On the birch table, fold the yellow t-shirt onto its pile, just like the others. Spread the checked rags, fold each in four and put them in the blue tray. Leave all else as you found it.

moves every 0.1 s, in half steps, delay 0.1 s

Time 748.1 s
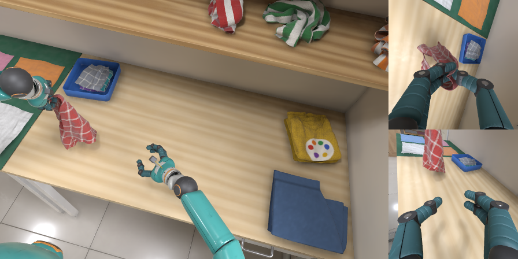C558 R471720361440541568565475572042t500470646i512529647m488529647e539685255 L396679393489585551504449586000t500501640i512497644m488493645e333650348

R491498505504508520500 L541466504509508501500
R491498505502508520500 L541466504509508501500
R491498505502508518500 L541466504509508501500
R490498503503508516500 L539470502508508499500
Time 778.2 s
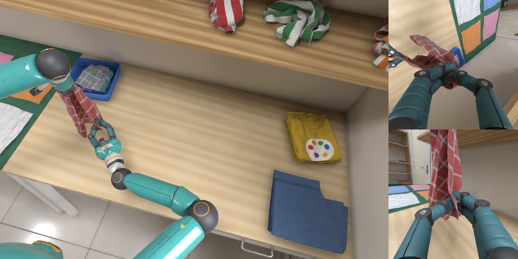C558 R428708387448495586584479550000t500497645i512503646m488504647e521694298 L405666396466580548438442553000t500500641i512497644m488494645e358634337

R542484506498488486500 L502504508502516499500
R542482507498488486500 L505504509503516501500t500482488
R543482509496490487500 L504504511504516501500
R540482508496492487500 L506504511504516501500
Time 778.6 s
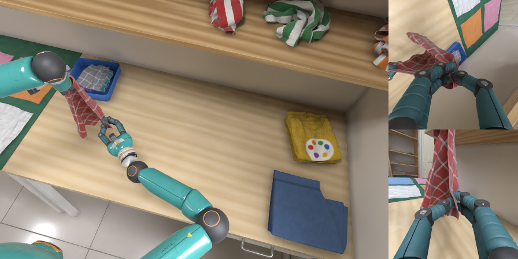C558 R437705388441503581577472557000t500497645i512503647m488504647e526687291 L406667398471579554445440559000t500500641i512497644m488494645e354634337

R537482509498492486500e510470480 L503504510504516501500
R533482510498490486500e506472486 L503504510503516501500
R529484512498490486500 L506504511503518501500
R529486512497490484500 L507506510504518501500
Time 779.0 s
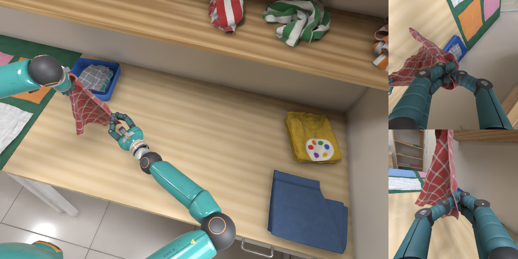C558 R445701390437511577570466563000t500497645i512503647m488504647e528682288 L407668401477578559453439563000t500500641i512497644m488494645e351634338

R525486511497490484500 L507508510504516501500
R523484512497492484500 L507506510503516501500
R523484512497492484500 L506506511503518501500
R523482514496492482500 L506508511504518501500e484500501
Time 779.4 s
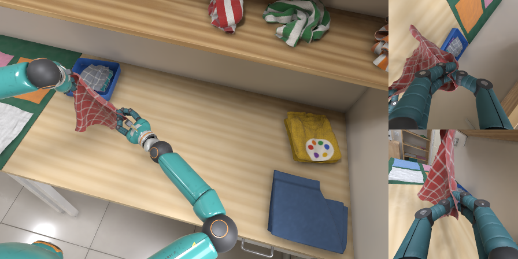C558 R450698392434521572561460568000t500497645i512503647m488504647e528680287 L408669403484576563462436567000t500500641i512497644m488494645e348636339

R521482512496492482500 L508508512504516501500
R518482511496494482500 L507506510504516501500
R518484511495496478500 L506506511503518501500
R518482511496498476500 L503506510503518501500
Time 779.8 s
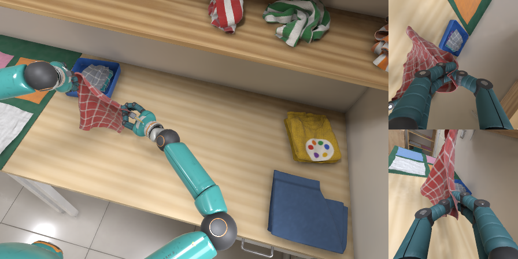C558 R455695394434532568552455572000t500497645i512503647m488504647e526675288 L410671406492574567471434569000t500500641i512497644m488494645e345636340

R518480509498498475500 L503506510504516501500
R518480509498500473500 L503506510504516501500
R516480510497504472500 L505506509503516501500
R515478508497506472500e478446505 L503504510503516501500
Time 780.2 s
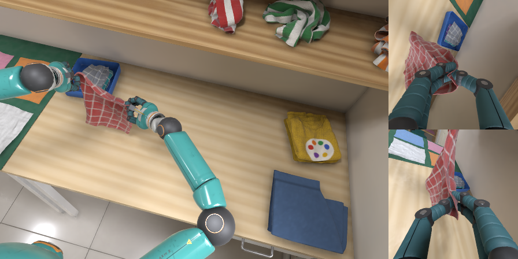C558 R459691396441545567542447573000t500497645i512503647m488504647e523666290 L411672408500572569480432571000t500500641i512497644m488494645e341638341

R515478508498506473500 L502504508504516501500
R514478506500506473500 L502504508504516501500
R513482506500506475500 L502504508503516501500
R511482507498506475500 L502504508503514501500
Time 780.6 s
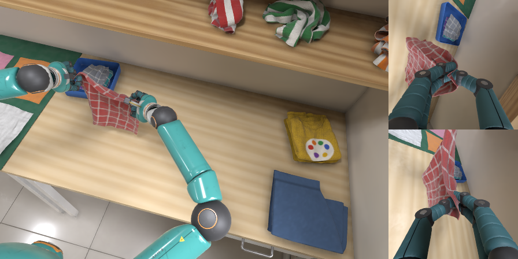C558 R463686398454557569535440572000t500497644i512503647m488504647e519657290 L412673410507570571489430571000t500500641i512497644m488494645e338639342

R509482508499506477500 L502504508504514501500
R508482506501508477500 L502504506504514501500
R506486506501508479500 L502502506503514501500
R506486506500508479500 L502502506503514501500
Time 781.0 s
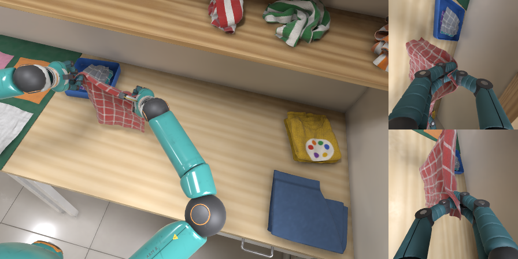C558 R465682399469563571528435571000t500497644i512503647m488504647e515651292 L413674411514569571497428570000t500500641i512497644m488494645e335641343

R506488506500508479500 L502504506503514501500
R506486504502508480500 L502504506503512501500e491500499
R506488504501508483500 L502502506503512501500
R503488503501508483500 L501500504503512501500
